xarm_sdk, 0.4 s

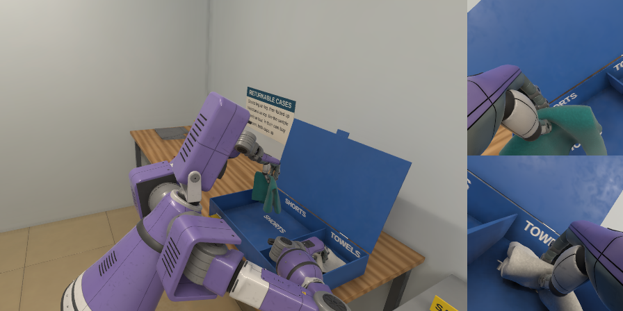R 576 -117 48, 52 0 -85, 85 1 52, 4, tips 11 40 122, 22 58 126, 4 61 127, -13 55 123. L 536 151 252, 15 0 -99, -99 1 -15, 5, tips 10 -38 123, 20 -57 125, 3 -59 126, -13 -53 122. Base. Camera -162 -718 789, 47 80 -37, 87 -48 6
right.set_servo_cartesian([576.3, -117.4, 48.4, 148.4, 0.0, 90.4])
right.set_gripper_position(33)
right.move_thumb(10.7, 40.5, 122.5)
right.move_index(21.5, 57.5, 125.5)
right.move_middle(3.9, 61.0, 126.5)
right.move_ring(-13.1, 55.0, 122.8)
left.set_servo_cartesian([536.2, 151.3, 252.5, -171.4, 0.3, -90.4])
left.set_gripper_position(45)
left.move_thumb(10.1, -38.2, 123.4)
left.move_index(20.0, -57.4, 125.3)
left.move_middle(3.1, -59.2, 125.8)
left.move_ring(-13.0, -53.2, 121.9)
base.move(0.0, 0.0, 0.0)

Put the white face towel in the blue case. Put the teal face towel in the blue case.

right.set_servo_cartesian([562.0, -116.8, 36.1, 148.4, 0.0, 90.4])
right.set_gripper_position(0)
right.move_thumb(18.4, 66.7, 110.0)
right.move_index(20.2, 41.0, 118.3)
right.move_middle(4.6, 48.3, 120.9)
right.move_ring(-12.3, 52.3, 121.6)
left.set_servo_cartesian([536.2, 151.3, 252.6, -171.2, 0.3, -90.3])
left.set_gripper_position(0)
left.move_thumb(18.8, -67.6, 110.0)
left.move_index(19.8, -40.5, 118.2)
left.move_middle(4.2, -47.7, 120.6)
left.move_ring(-12.7, -51.3, 121.1)
base.move(0.0, -0.1, 0.0)
